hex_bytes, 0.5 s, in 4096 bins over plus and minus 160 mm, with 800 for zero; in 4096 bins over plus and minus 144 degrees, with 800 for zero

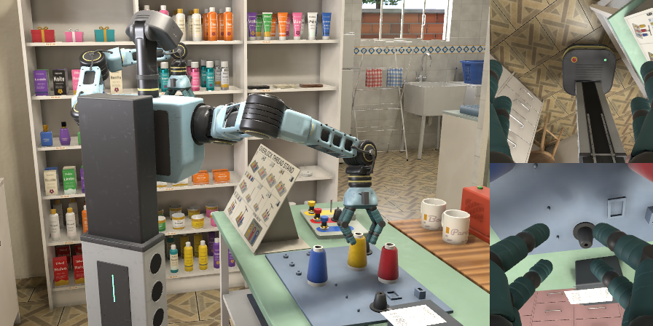R 297 515 1271, 1 97 -24, 100 1 7, 35, tips 19 -26 131, 19 26 131, -19 26 131, -19 -26 131. L -247 278 1974, 0 100 0, 92 0 -40, 112, tips 19 66 131, 19 -66 131, -19 -66 131, -19 66 131. Base. Camera 672, 0 24 97, 100 1 0

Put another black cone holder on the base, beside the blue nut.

3E9917A627EF7C57D7AEB800800800800800800800800800800800800800800800800800800000800800800800800800800800800800800800800800800
